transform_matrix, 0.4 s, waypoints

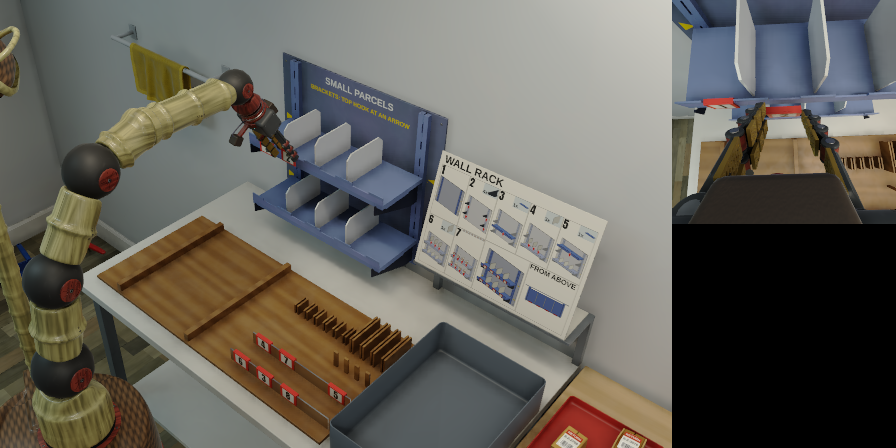R 673 353 373, 48 22 -85, 41 -91 0, 49. Camera 93 -1260 1425, 33 73 -60, 91 -41 1
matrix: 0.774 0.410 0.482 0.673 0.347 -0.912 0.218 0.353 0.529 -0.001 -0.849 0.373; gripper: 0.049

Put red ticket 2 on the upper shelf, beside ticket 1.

matrix: 0.778 0.406 0.480 0.689 0.341 -0.914 0.220 0.361 0.528 -0.008 -0.849 0.373; gripper: 0.038
